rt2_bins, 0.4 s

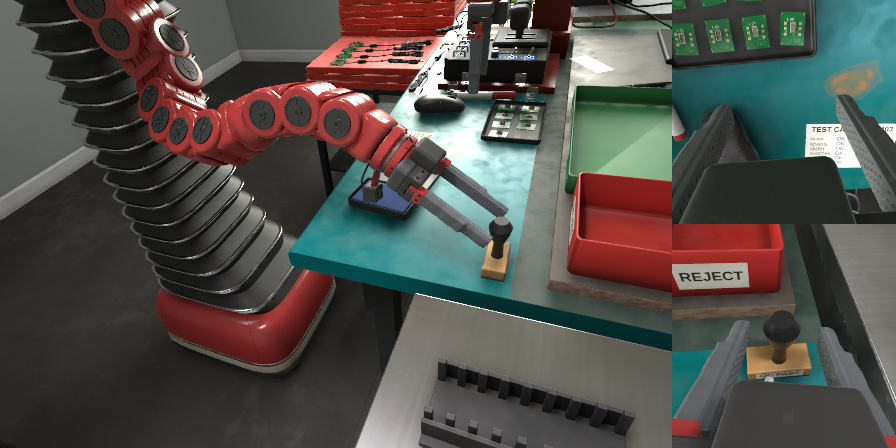R 790 -291 72, 86 -14 -50, -17 -99 -1, 52. L 707 84 114, 0 0 -100, 0 -100 0, 80. Camera 832 -756 450, -39 68 -62, 91 40 -13

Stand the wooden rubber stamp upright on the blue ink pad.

0 142 126 121 128 128 128 88 128 128 128 128 128 128 0
